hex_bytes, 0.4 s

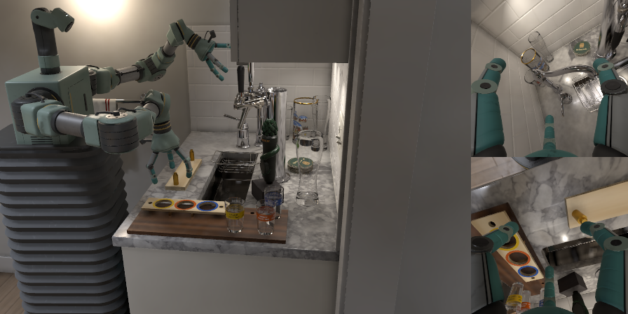R -221 587 1353, 12 99 4, 80 -12 59, 109, tips 0 -63 147, 54 31 147, -54 31 146. L -34 322 1807, 81 57 -13, -16 0 -99, 142, tips 0 82 147, 71 -41 147, -71 -41 147. Base. Camera 678, -1 37 93, 100 2 0

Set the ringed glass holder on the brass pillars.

6A96EE80186E8614633AD800800800800800800800800800800800800800800800000800800800800800800800800800800800800
